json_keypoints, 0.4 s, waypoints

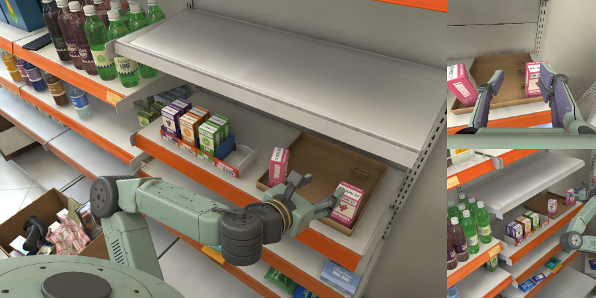R 558 -251 887, 79 -54 -30, -57 -82 0, 62. Base. Camera 70 -172 1417, 72 19 -67, 22 -97 -4
{"arm": {"points": [463.6, -185.7, 922.4, 581.2, -217.2, 887.0, 534.5, -284.6, 886.8]}, "base": [0.0, 0.0, 0.000]}

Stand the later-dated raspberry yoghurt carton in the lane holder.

{"arm": {"points": [447.9, -235.8, 912.4, 568.3, -255.6, 877.7, 528.6, -327.4, 877.8]}, "base": [-0.1, 0.0, 0.000]}
